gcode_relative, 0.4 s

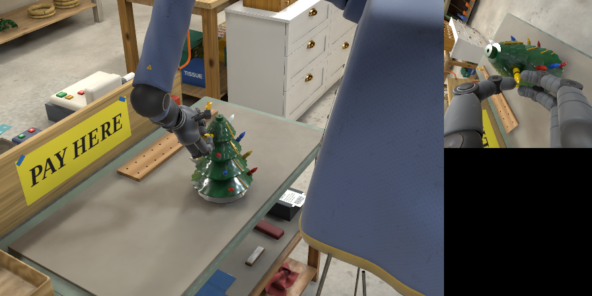R 633 -202 239, 2 -71 -70, -54 58 -61, 4, tips 0 -15 158, 15 13 160, -15 10 159. Base. Camera -152 899 1070, 46 -70 -54, -85 -53 -3

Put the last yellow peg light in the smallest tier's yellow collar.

G91 G1 X0.0 Y0.0 Z0.0 A0.0 B0.0 C0.0 S10.8
M100 (thumb) 0.0 -5.0 1.0
M100 (index) 0.0 5.3 0.7
M100 (middle) 0.0 4.1 0.1
